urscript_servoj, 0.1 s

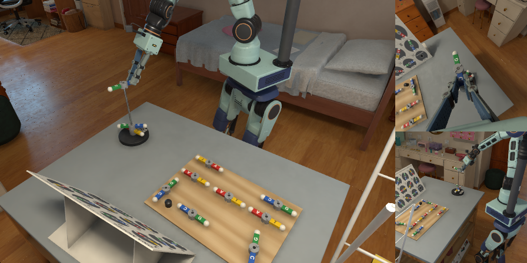R joints 58 20 60 121 137 -19 29, 570 -32 1114, 55 2 -83, 6 -100 1, 15. Torso joints 434. Base. Camera 892 942 1641, -42 -66 -63, -84 55 -2
servoj([1.0070, 0.3472, 1.0440, 2.1061, 2.3853, -0.3378, 0.5142])
rq_move(228)
set_torso([0.434])
set_base([0.000, 0.000, 0.0000])

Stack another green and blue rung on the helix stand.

servoj([0.8390, 0.3637, 0.8485, 2.1441, 2.2496, -0.2413, 0.6525])
rq_move(255)
set_base([0.000, 0.000, -0.0001])
